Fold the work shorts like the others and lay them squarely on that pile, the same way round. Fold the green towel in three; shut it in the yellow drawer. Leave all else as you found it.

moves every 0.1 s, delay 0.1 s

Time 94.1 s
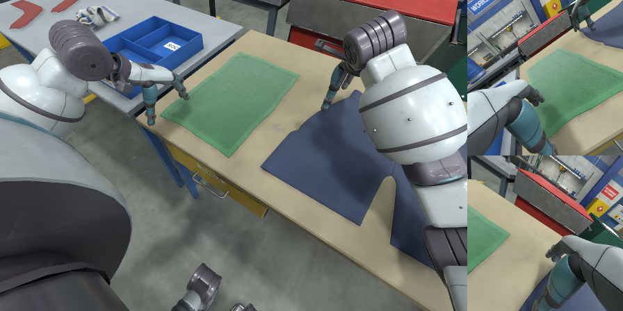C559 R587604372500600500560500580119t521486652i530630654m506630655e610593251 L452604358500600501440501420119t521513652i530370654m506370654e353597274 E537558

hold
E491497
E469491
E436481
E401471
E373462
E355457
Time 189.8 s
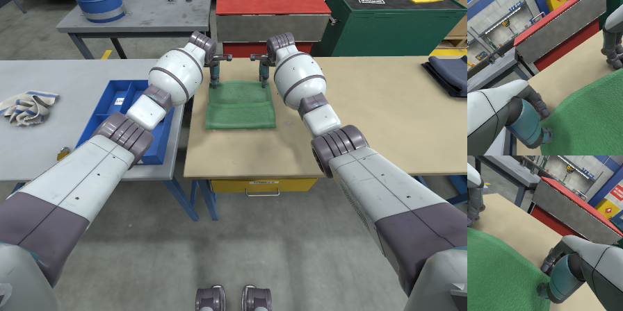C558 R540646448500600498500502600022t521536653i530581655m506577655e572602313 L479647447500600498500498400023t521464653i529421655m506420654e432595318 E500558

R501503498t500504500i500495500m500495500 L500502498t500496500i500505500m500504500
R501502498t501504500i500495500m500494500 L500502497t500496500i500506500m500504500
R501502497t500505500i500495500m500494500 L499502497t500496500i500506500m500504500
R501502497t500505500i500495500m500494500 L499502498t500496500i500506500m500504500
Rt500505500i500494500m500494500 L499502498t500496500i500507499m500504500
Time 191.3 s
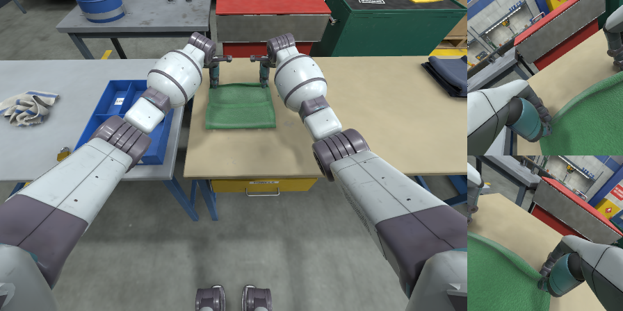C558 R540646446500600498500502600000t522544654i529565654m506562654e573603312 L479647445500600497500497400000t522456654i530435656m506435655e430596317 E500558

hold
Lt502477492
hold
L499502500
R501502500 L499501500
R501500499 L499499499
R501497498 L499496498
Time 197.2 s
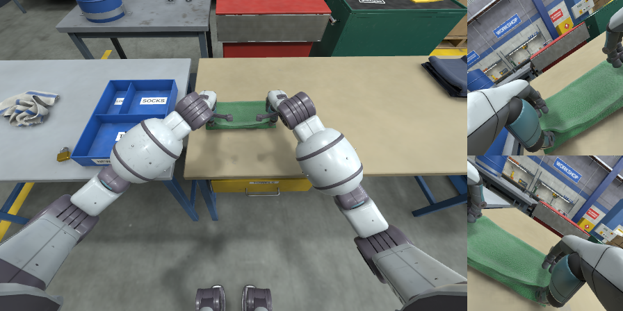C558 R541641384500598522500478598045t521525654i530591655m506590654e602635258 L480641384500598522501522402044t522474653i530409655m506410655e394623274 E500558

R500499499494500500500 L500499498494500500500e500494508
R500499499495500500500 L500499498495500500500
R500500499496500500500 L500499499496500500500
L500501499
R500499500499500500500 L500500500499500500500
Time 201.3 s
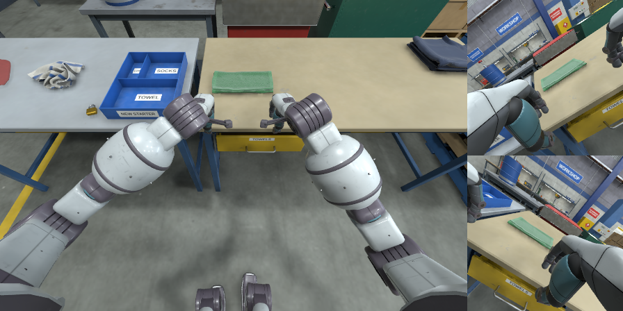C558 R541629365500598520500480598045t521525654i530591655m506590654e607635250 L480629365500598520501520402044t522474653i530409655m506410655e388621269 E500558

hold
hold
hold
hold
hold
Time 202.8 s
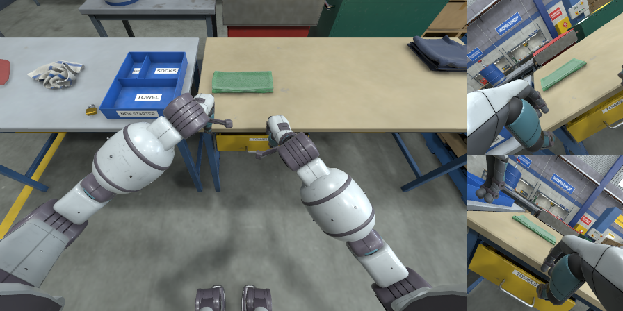C558 R540650360500593536500464593027t522534653i530581655m506581654e608641227 L480629365500598520501520402044t522474653i530409655m506410655e388622270 E500558

R496540498509500500500t500501500i500499500m500500501e490507467
R496540502510501500500t500503499i500497499m500498499e483509471
R496539504510501500500t500498501i500502501m500501500e479510474
R496540506510500500500
R496538509510500500500
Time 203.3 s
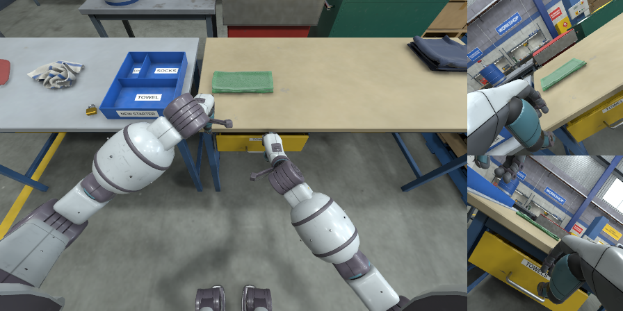C558 R538669361500586550500450586024t522535653i530580655m506580654e599645213 L480629365500598520501520402044t522474653i530409655m506410655e388622270 E500558

R496535509509500500500
R496531508508500500500
R498521507506500500500
R498514504
R500505502
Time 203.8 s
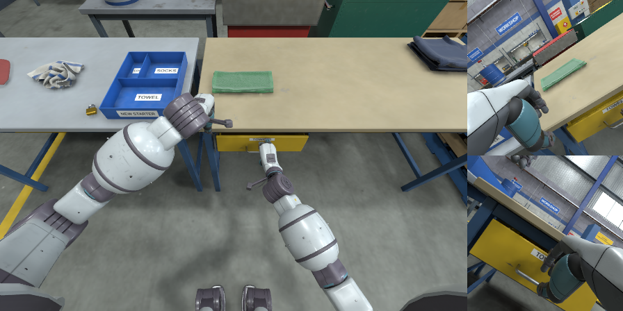C558 R536682366500580560500440580025t521535653i530580655m506581654e586649207 L480629365500598520501520402044t522474653i530409655m506410655e388622270 E500558

hold
hold
hold
R499501501
R499504503
R500507505e497501504
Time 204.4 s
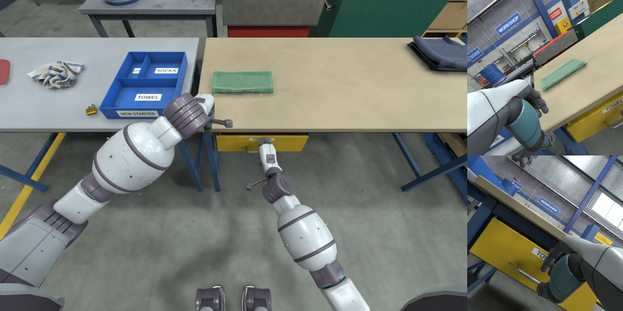C558 R536683366500580560500440580025t521535653i530580655m506581654e584650208 L480629365500598520501520402044t522474653i530409655m506410655e388622270 E500558

R500510507e496501506
R500512509e494502506
R500513509e492502506
R501513509e492502506
R500510508501500500500e492502506
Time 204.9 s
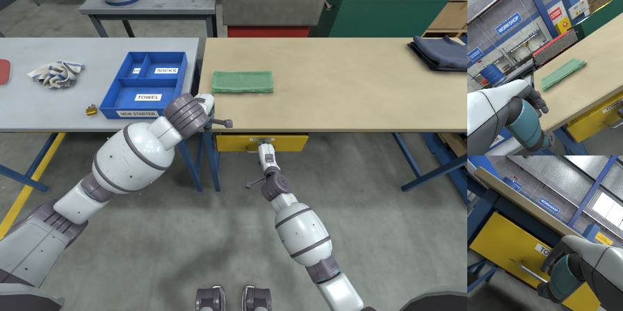C558 R536688370500580560500440580025t521535653i530580655m506581654e581651211 L480629365500598520501520402044t522474653i530409655m506410655e388622270 E500558

R500508506e494502504
R500506504e496501503
Re498500503
hold
Rm500504502
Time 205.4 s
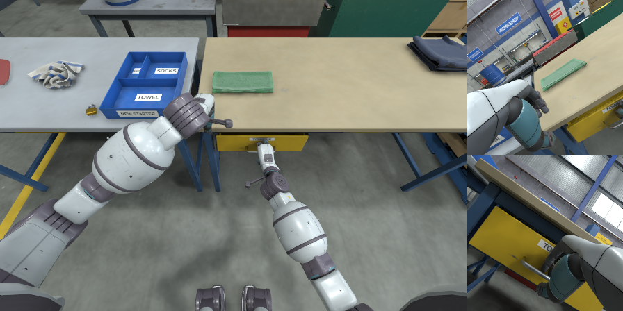C558 R536691372500579561500439579024t521535653i530580655m506578653e579651212 L480629365500598520501520402044t522474653i530409655m506410655e388622271 E500558

Rm500505502
hold
Rt500505500i500495500m500499501
Rt500506500i500493500m500497501
Rt500506500i500493500m500496501
Rt500506500i500493500m500495500
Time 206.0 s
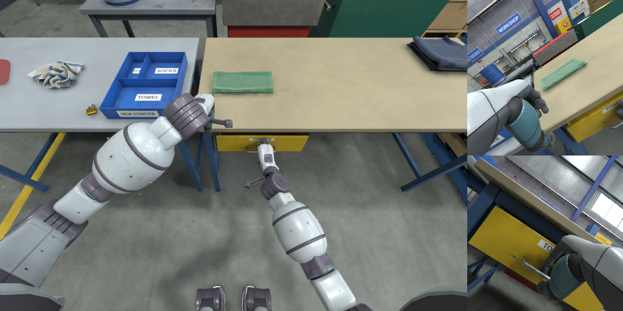C558 R536691372500579561500439579014t522540654i530574655m506575655e579651212 L480629365500598520501520402044t522474653i530409655m506410655e388622270 E500558

Rt500505500i500493500m500495500
Rt500505500i500493500m500494500
Rt500505500i500498499m500499500
Rt500505499
Rt500506498i500491497m500496498
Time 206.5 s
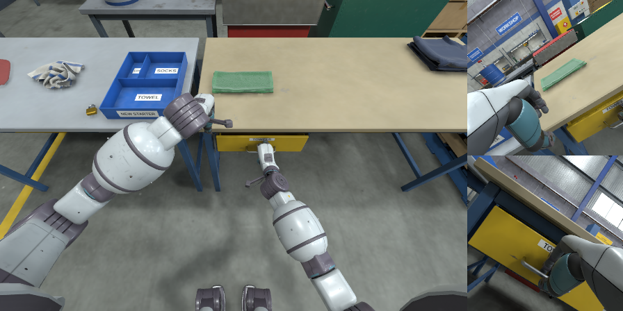C558 R536691372500580560500440580005t522546654i530571655m506572655e579651212 L480629365500598520501520402044t522474653i530409655m506410655e388622270 E500558

Rt501517493i499482494m500491496
Rt503527488i499475490m501487494
Rt503530486i499474489m501487494
hold
Rt503529487m500489495
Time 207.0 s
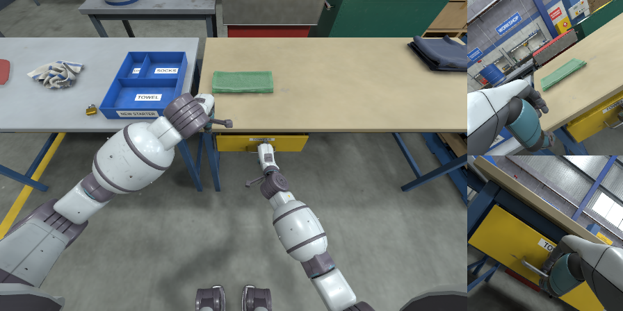C558 R536692372500580560500440580000t521549652i528568655m506569654e579651212 L480629365500598520501520402044t522474653i530409655m506410655e388622270 E500558

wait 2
R501498496
R501498494
R501498489
R501498483499500500500
R501498477
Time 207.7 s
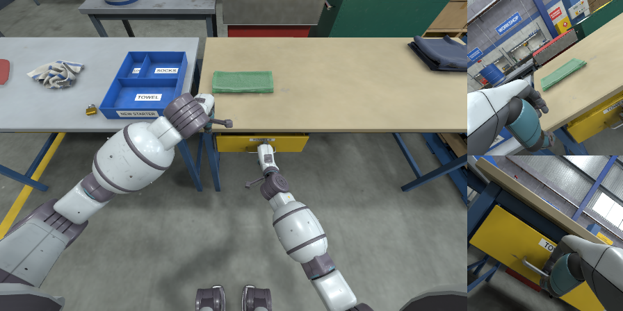C558 R536692370500580560500440580000t521550652i527568655m506569655e580651210 L480629365500598520501520402044t522474653i530409655m506410655e388621270 E500558

R501498473499500500500
R501498470499500500500
R501498469t504527488
R501498469499501500500
R501498468498501500500e507495474
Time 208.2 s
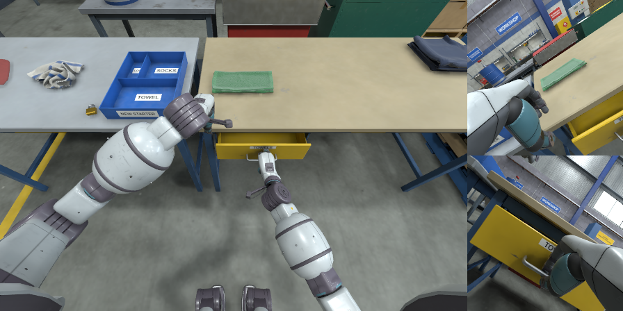C558 R536692358500581558500442581000t521550652i527568655m506569655e581650199 L480629365500598520501520402044t522474653i530409655m506410655e388622270 E500558

R501498468e510494474
R501498468499500499500e508493474
R501498468499500499500e504493472
R501498468498500500500e503493472
R501498468e503492472
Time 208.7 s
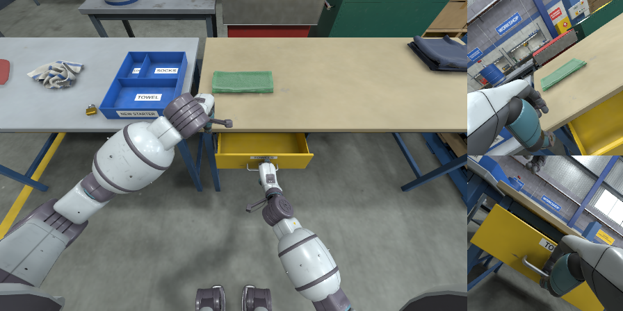C558 R536692344500583556500444583000t521550652i527568655m506569655e584647187 L480629365500598520501520402044t522474653i530409655m506410655e388622270 E500558

R501498468499500500500
R501498468499500500500i502474488
R501498468498500500500
R501498470
R500498472
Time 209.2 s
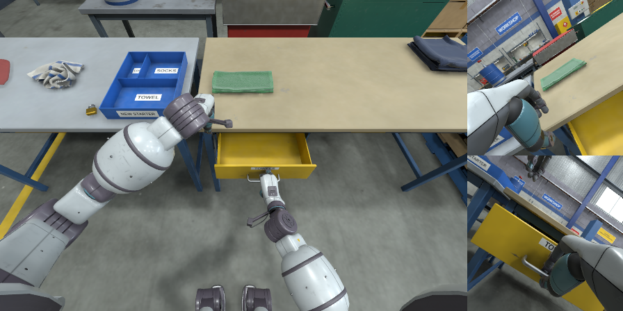C558 R536692331500584554500446584000t522550652i529568655m506569655e584643175 L480629365500598520501520402044t522474653i530409655m506410655e388622270 E500558

R500498475499500500500
R500498479
R500498484499500499500e504494488
R500498489e503496492
Rt502526489m501489494e503497495
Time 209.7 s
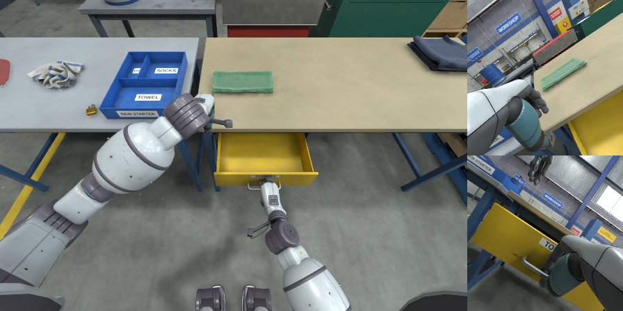C558 R536692323500585553500447585000t522550652i529568655m506569655e584641169 L480629365500598520501520402044t522474653i530409655m506410655e388622270 E500558

hold
R500498495
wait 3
R500498492
R500498489499500500500
R500498486
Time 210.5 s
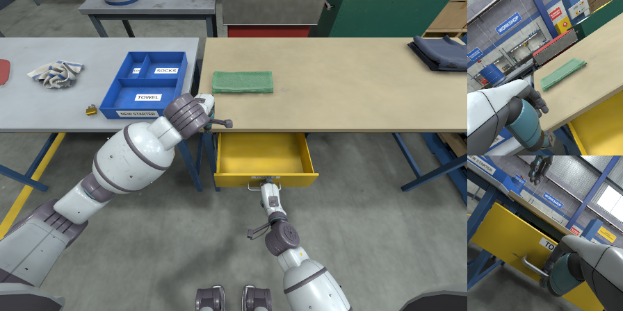C558 R536692322500585553500447585000t521550652i529568655m506569654e584640168 L480629365500598520501520402044t522474653i530409655m506410655e388622270 E500558

R500498486499500500500
R500498486
R500498487499500500500
R500498490
hold
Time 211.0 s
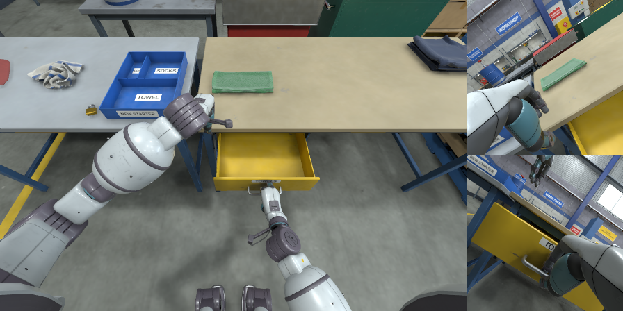C558 R536692318500586552501448586000t521550652i529568655m506569655e584638164 L480629365500598520501520402044t522474653i530409655m506410655e388622270 E500558

hold
hold
R500498492
R500498489499500500500
R500498486
R500498486498500500500
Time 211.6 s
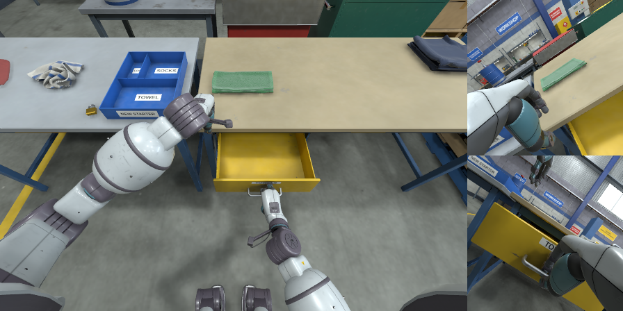C558 R536692316500586551501449586000t521550652i529568655m506569655e584638162 L480629365500598520501520402044t522474653i530409655m506410655e388622270 E500558

R500497486e509494493
R500498487
R500498490
hold
hold
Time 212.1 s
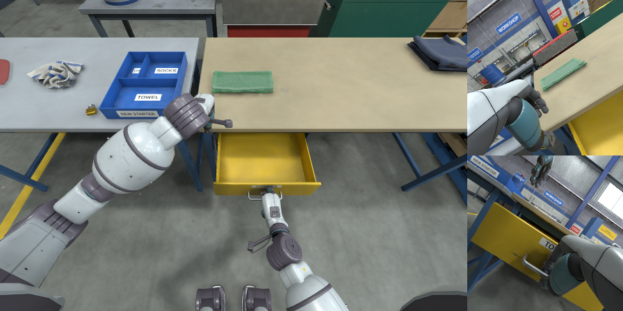C558 R536692312500586551501449586000t521550652i529568655m506569655e584636159 L480629365500598520501520402044t522474653i530409655m506410655e388622270 E500558

hold
R500498492
R500497488498499500500
R500497486
R500498486498500500500
R500498486497500500500
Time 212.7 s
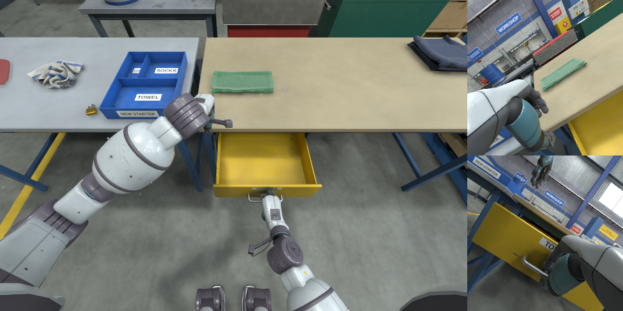C558 R536692309500586550501450586000t521550652i529569655m506569655e584635157 L480629365500598520501520402044t522474653i530409655m506410655e388622270 E500558

R500497487
R500497490t502524490m500487493
hold
hold
hold
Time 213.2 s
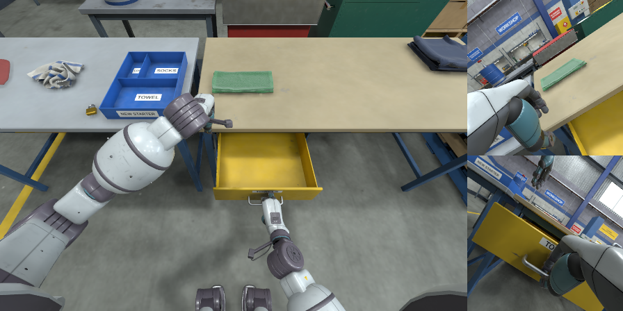C558 R536692307500587550500450587000t521550652i529569655m505569655e584633155 L480629365500598520501520402044t522474653i530409655m506410655e388622270 E500558

R501498496498500500500t501513496i500486495m501494497
Rt501500500i500499500m501500500
Rt500499500i500501500m500501500
R500498497
Rt500499500i500499499m500499499
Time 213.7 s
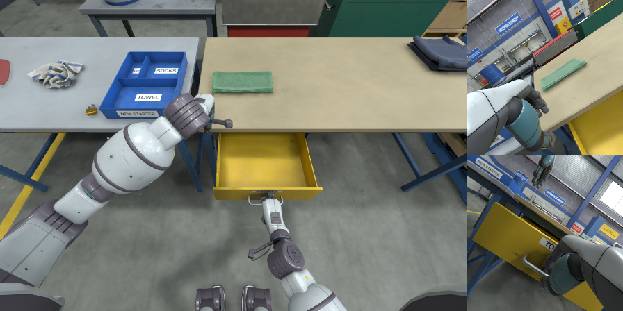C558 R536692306500587549500451587004t521549652i529573657m505573657e585633155 L480629365500598520501520402044t522474653i530409655m506410655e388622270 E500558

Rt500499500m500499499
Rt500495500i500502499m500503498
Rt500490500i500508498m501507498
Rt500488500i500511498m501511498
Ri500508497m501509497
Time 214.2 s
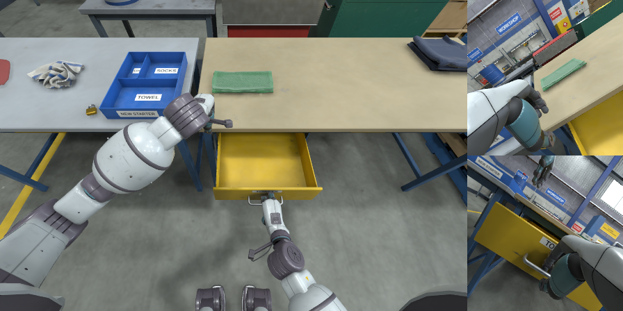C558 R536692306500588548501452588018t521540652i529580655m505578655e585633155 L480629365500598520501520402044t522474653i530409655m506410655e388622270 E500558

Rt500495501i501503499m501508497
Ri501498501
R500496504i500497501
R500495505i500497501
hold
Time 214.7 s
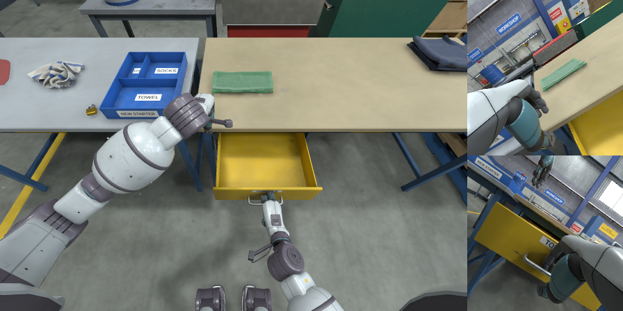C558 R536693305500587549501451587025t521535653i530582654m506580654e583633154 L480629365500598520501520402044t522474653i530409655m506410655e388622270 E500558

Rm501506499
hold
Rm500506500
R499495503
R499493502i500499500
R500491501
R500490499
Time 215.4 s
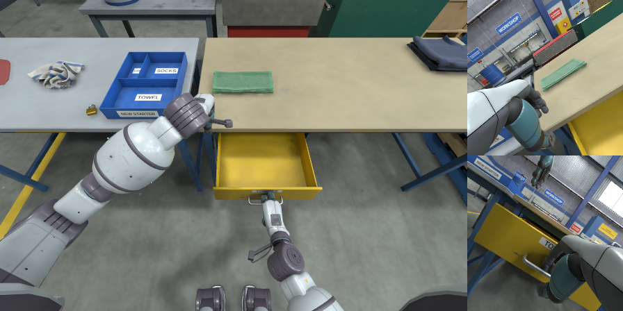C558 R536691305500587549501451587025t521535653i530581655m506581653e584632154 L480629365500598520501520402044t522474653i530409655m506410655e388622270 E500558

R500488497m500505502
R500486495
R500485493m500501502e514494498
R500483491m500497500
R500486493m500495500
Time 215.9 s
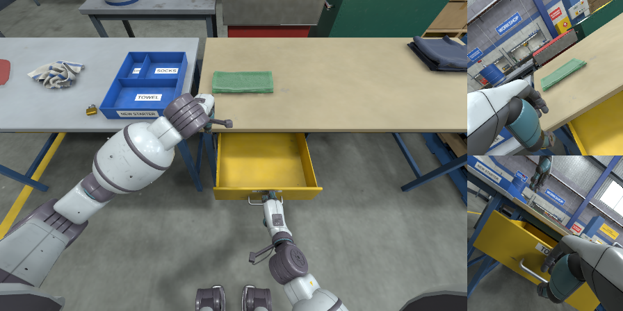C558 R536685303500588548500452588027t521535653i530580655m506586655e590630152 L480629365500598520501520402044t522474653i530409655m506410655e388622270 E500558

R500493496
hold
hold
hold
R500498500t500497500i500503500m500503500 Lt500503500i500498500m500497500
R500496500t500494500i500507500m500506500 Lt500507500i500494500m500493500
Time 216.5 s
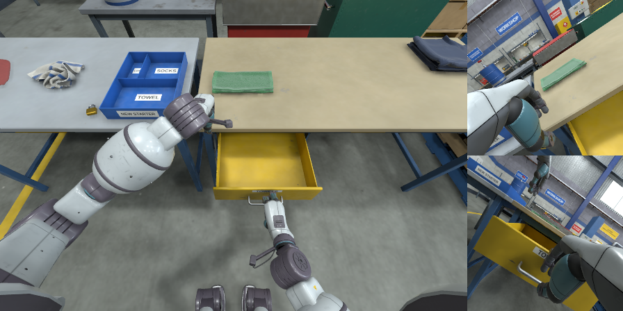C558 R536682301500588548500452588025t521535653i530580655m506581655e590629151 L480629365500598520501520402044t522474653i530409655m506410655e388622270 E500558

R500493501499500500500t500490500i500510500m500509500 Lt500510500i500491500m500490500
R501490501498500500500t500489500i500511500m500511500 L500500501t500511500i500489500m500489500
R501486502497500500500t500488500i500511500m500511500 Lt500508500
R501482502497500500500t500488500i500511500m500511500 L500500502
R501477504496500500500t500489500i500511500m500511500e520502516 L500499502
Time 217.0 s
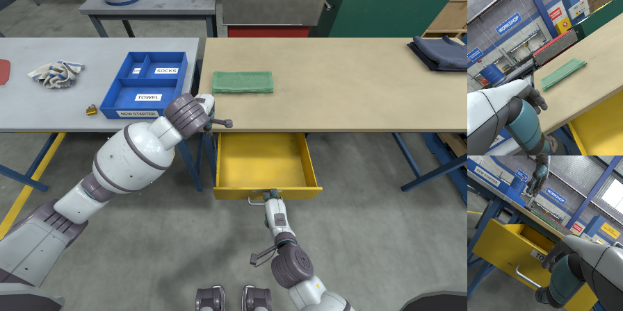C558 R536677301500589546500454589054t521521653i530595655m506595655e595629154 L480629365500598520501520402069t522487653i530397655m506397655e388622270 E500558

R501473505495500500500e521503519 L500499502t500501500
R501470507495500500500e520505523 L500499503
R501468509495500500500 L500499505
R502468513494500500500 L500500507499500500500
R502467518494500500500 L501499508
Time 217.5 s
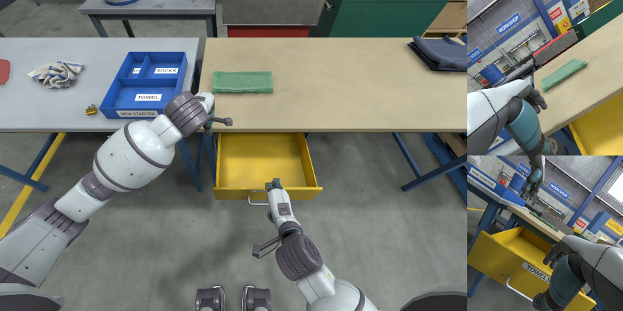C558 R537663304500592538500462592072t521512653i530604655m506604655e604632166 L480628367500598520501520402071t521488653i530397655m506396655e389621272 E500558

R502469524494500500500 L501500511499500500500
R502471529495500500500e504517551 L501500513
R502473534495500500500e502517557 L501499515499500500500
R502475538495500500500e499516560 L501499516
R502477541496500500500 L501499517499500500500
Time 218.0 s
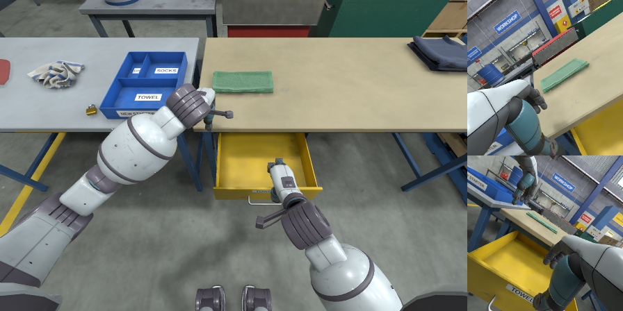C558 R538649317500596529500471596072t521512653i530604655m506604655e605640192 L480628373500598518501518402071t521488653i530396655m506396655e392620276 E500558

R503479544496500500500 L500500518499500500500
R503482545497500500500 L500499519499500499500
R503483547497500500500 L501499520499500499500
R502485547497500500500 L501499519499500500500
R503486548497500500500e493499558 L501499519499500500500
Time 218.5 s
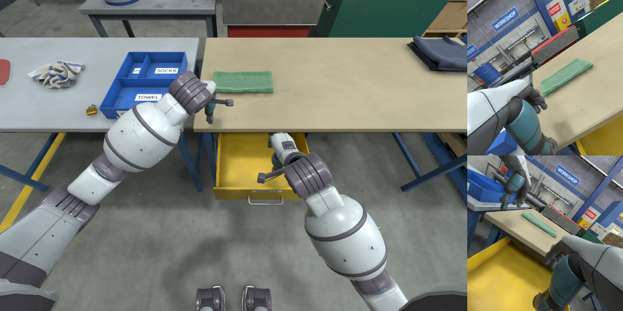C558 R539639339500597523500477597072t521512653i530604655m506604655e601644222 L481628383500599516501516401071t521488653i530396655m506396655e396619282 E500558

R503488548497500500500e494496554 L501499519499500500500
R503488548497500500500e492494551 L501499518499500500500
R502488547498500500500e490493547 L501498518499500500500
R502490545498500500500e491492544 L500500518
R502492544498500500500e491491542 L501500517499501500500
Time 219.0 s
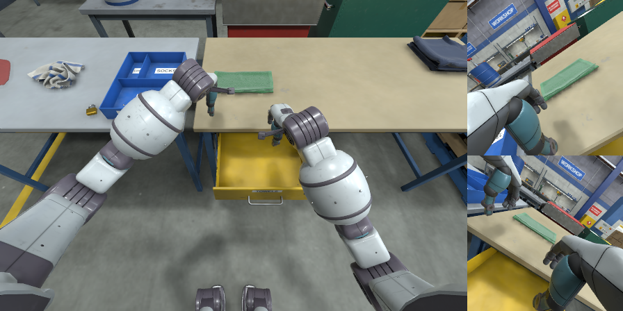C558 R540633363501598517500483598072t521512653i530604655m506605655e597641248 L481628392500599514501514401071t521488653i530396655m506396655e400617287 E500558

R502492545498500501500 L501499518499501500500
R502493544498500500500 L501499519498500500500
R502495544498500500500 L501501519e507493512
R502496544498500500500 L501500520499500499500
R502497543498500500500 L501502521
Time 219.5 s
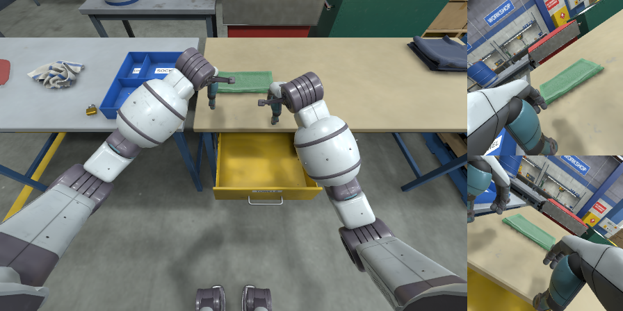C558 R542630385500599512500488599072t521512653i530604655m506605655e592635268 L481628401499599511500511401071t521488653i530396655m506396655e403613293 E500558

R502498543498500500500 L501503523499500500500
R502500543498500500500 L502503524498500500500
R502502543498500500500 L502504526498500500500
R502503543498500500500 L502504529498501500500
R502504543 L501506531
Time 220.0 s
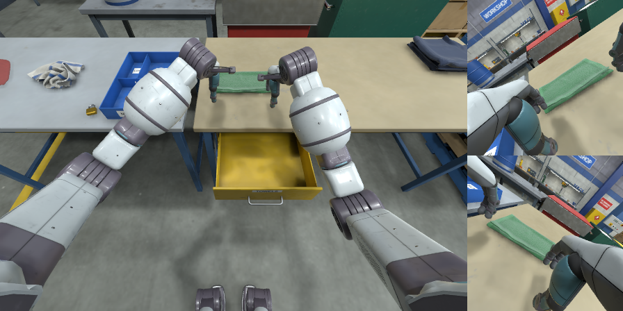C558 R543630407500600507500493600072t521512653i530604655m506605655e586626285 L482629413500600507500507400071t521488653i530396655m506396655e410609300 E500558

R502505542499500500500 L501505532499500500500e515487517
R502507540499500500500 L502507532498500500500e517487518
R502507539499500500500 L502506533e518486518
R502509537499501500500 L503508532499500500500e520487517
R502507535499501500500 L502507531499500500500
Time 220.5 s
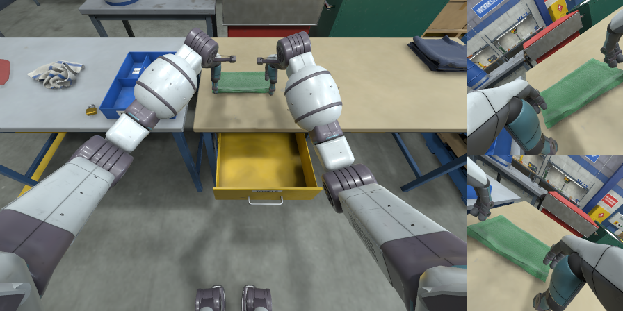C558 R544633427500600503500497600072t521512653i530604655m506605655e579616299 L483633429500600504499504400071t521488653i530396655m506396655e420603309 E500558

R502507531499500500500 L502506528499500499500
R501507528e498479520 L501507525499500500500
R501506524500500500500e505478518 L501505522
R502505520e503480515 L501504519500500500500
R501504515500500500500e497487510 L501503515
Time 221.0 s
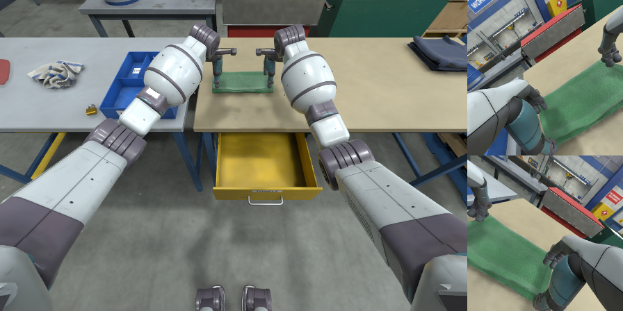C558 R544635442500600500500500600072t521512653i530604655m506605655e578604309 L484636442500600501499501400071t521488653i530396655m506396655e429596316 E500558

R500504511 L501502511500499500500
R500502508 L501502507
R501501505 L500501505500500500500
hold
L500500500
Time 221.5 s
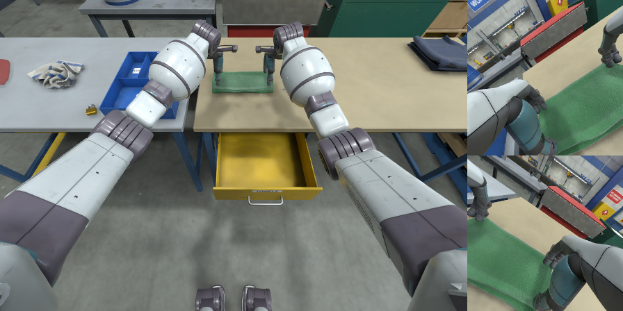C558 R545637447500600500500500600072t521512653i530604655m506605655e576602312 L484637447500600500500500400071t521488653i530396655m506396655e432593318 E500558

hold
hold
hold
R500502500 L500502500
R500504501 L500504501
R500507502 L500508501
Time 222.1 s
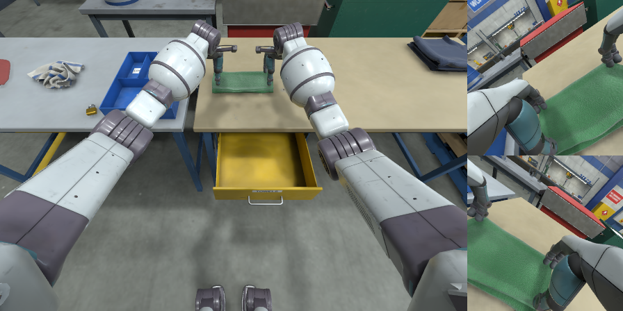C558 R545637447500600500500500600072t521512653i530604655m506605655e576602311 L484637447500600500500500400071t521488653i530396655m506396655e432594318 E500558

R500510502 L500510502
R500512502 L500513502
R501513502 L501513502
R501512503 L501513501
R500511502 L501512502
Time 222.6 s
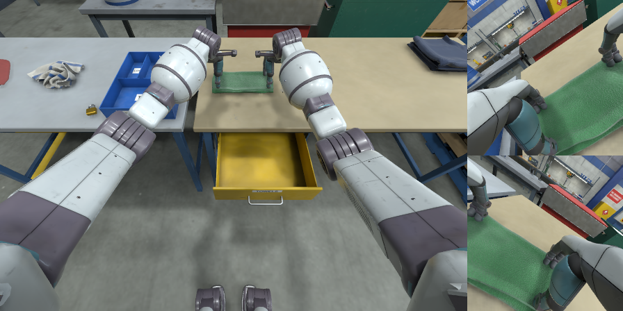C558 R545642448500600500500500600072t521512653i530604655m506604655e574602311 L484643448500600500500500400071t521488653i530396655m506396655e434595318 E500558

R500508502 L500510501
R500506501 L500506501
R500505501t501500500 L499505501i500499500m500499500
Rm499500500
hold
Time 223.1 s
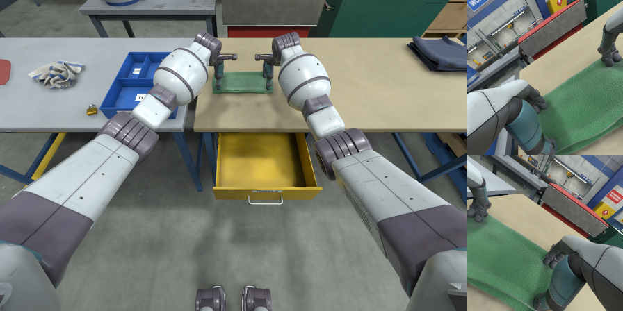C558 R545644449500600501500499600072t521511653i530604655m506604655e574602312 L484645449500600501500501400071t521488653i530396655m506396654e435595319 E500558

hold
Rm500501500 Li500499499
Rt501503500i500497500m500497500 Lt500497500i500503500m500503501
R500503501t501505500i500496500m500495500 L499503501t500495500i500505500m500505500
Ri500495500
Rt500505500i500495500m500495500 Lt500495500i500505500m500505500
Rt500504500i500495500m500495500 Lt500496500i500505500m500505500
Rt500504500i500495500m500495500 Lt500496500i500505500
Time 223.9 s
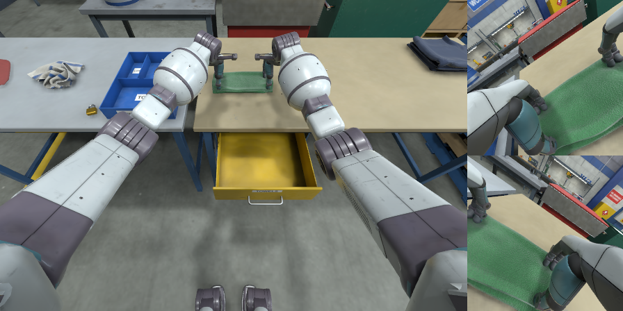C558 R545644449500600501500499600062t521516653i530598655m506598654e574602312 L484645449500600501500501400062t522484653i530402655m506402654e435595318 E500558

R501503500t500504500i500495500m500495500 Lt500496500i500505500m500505500
Rt500504500i500495500m500495500 Lt500496500i500505500m500505500
Rt500504500i500494500m500495500 Lt500495500i500505500m500505500
R500503500t500505500i500494500m500495500 Li500506500m500505500
Rt500505500i500494500m500495500 L499503500t500495500i500506500m500505500
